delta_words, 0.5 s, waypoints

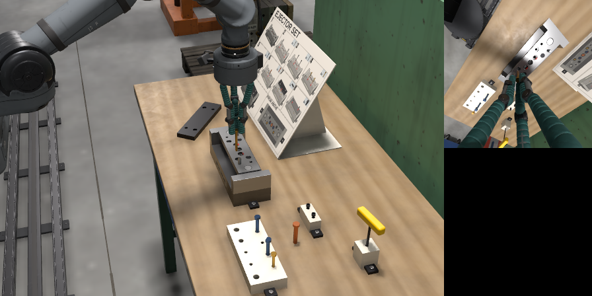R 16 788 1248, 0 100 0, -14 0 99, 11. Base. Camera 966, -1 56 83, 100 2 0

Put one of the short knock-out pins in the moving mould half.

R down 14 away 3 tipright 1 close 3
